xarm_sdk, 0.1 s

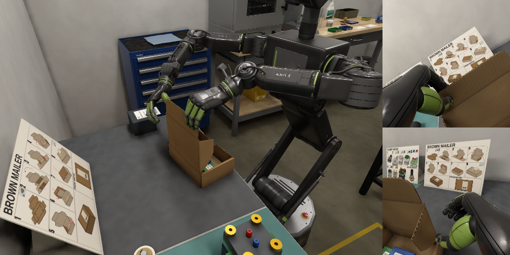R 626 -130 169, 6 70 -71, 100 -1 7, 42, tips 15 18 124, 21 76 126, 4 75 125, -12 76 122, -27 78 110. L 623 75 257, 40 -15 -90, -91 7 -41, 0, tips 16 -40 123, 21 -53 125, 5 -50 125, -12 -49 122, -27 -52 108. Base. Camera 964 651 687, -42 -71 -56, -85 53 -3
right.set_servo_cartesian([625.5, -130.1, 169.0, 174.6, -44.4, 93.1])
right.set_gripper_position(373)
right.move_thumb(15.2, 18.4, 124.4)
right.move_index(20.5, 75.6, 125.6)
right.move_middle(3.9, 75.4, 125.2)
right.move_ring(-12.5, 76.0, 121.8)
right.move_little(-27.2, 77.6, 109.7)
left.set_servo_cartesian([623.0, 74.8, 257.3, -155.4, -6.4, -97.2])
left.set_gripper_position(0)
left.move_thumb(16.1, -39.9, 123.2)
left.move_index(20.9, -52.6, 125.4)
left.move_middle(5.1, -50.3, 125.1)
left.move_ring(-12.2, -48.8, 121.6)
left.move_little(-27.2, -52.2, 108.4)
base.move(0.0, 0.0, 0.0)

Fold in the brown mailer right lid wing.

right.set_servo_cartesian([627.4, -130.0, 168.4, 174.7, -44.4, 93.0])
right.set_gripper_position(372)
right.move_thumb(15.4, 18.0, 124.6)
right.move_index(20.5, 75.5, 125.7)
right.move_middle(4.0, 75.3, 125.3)
right.move_ring(-12.6, 76.4, 121.4)
right.move_little(-27.2, 77.2, 109.6)
left.set_servo_cartesian([623.0, 74.9, 246.3, -156.1, -6.2, -96.9])
left.move_thumb(11.2, -64.9, 111.2)
left.move_index(19.6, -34.9, 117.1)
left.move_middle(5.0, -40.9, 120.0)
left.move_ring(-11.2, -43.4, 119.5)
left.move_little(-27.1, -52.3, 108.4)
base.move(0.0, 0.1, 0.0)
